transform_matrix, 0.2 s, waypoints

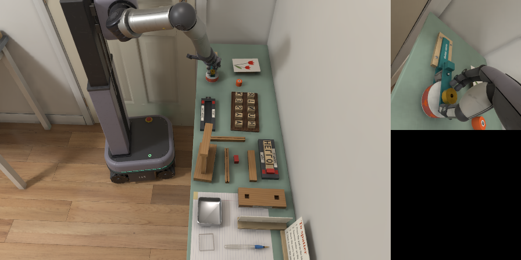R 443 -93 53, 0 0 -100, 61 79 0, 37, tips 12 14 104, 20 64 105, 5 64 105, -8 34 55. Base. Camera 234 -1249 1075, 7 61 -79, 99 -11 0
matrix: -0.790 0.613 -0.003 0.443 0.613 0.790 0.001 -0.093 0.003 -0.001 -1.000 0.053; gripper: 0.037; thumb: 0.012 0.014 0.104; index: 0.020 0.064 0.105; middle: 0.005 0.064 0.105; ring: -0.008 0.034 0.055
base: 0.000 0.000 0.000

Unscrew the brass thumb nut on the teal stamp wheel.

matrix: -0.795 0.606 -0.003 0.444 0.606 0.795 0.002 -0.095 0.004 0.000 -1.000 0.053; gripper: 0.027; thumb: 0.012 0.019 0.104; index: 0.020 0.059 0.105; middle: 0.006 0.059 0.105
